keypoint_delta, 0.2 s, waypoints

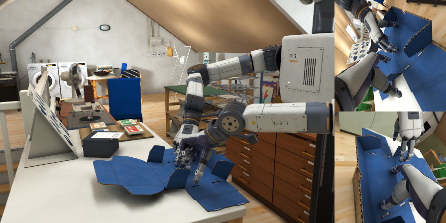R 70 399 937, -2 100 -2, -34 -3 -94, 96, tips 16 -10 122, 24 106 124, 7 106 125, -10 40 66, -21 39 60. L 52 356 785, -47 87 -17, 33 0 -94, 96, tips 16 12 123, 24 -105 124, 6 -106 125, -10 -40 66, -21 -39 60. Base. Camera 1264, -1 22 98, 100 3 0

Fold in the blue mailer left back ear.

R497515500505497506502503507t502502501i500501500m498499501r500500500l500500501 L476506493501501499500501499t500499501i500500500m500500500r500500500l500500500
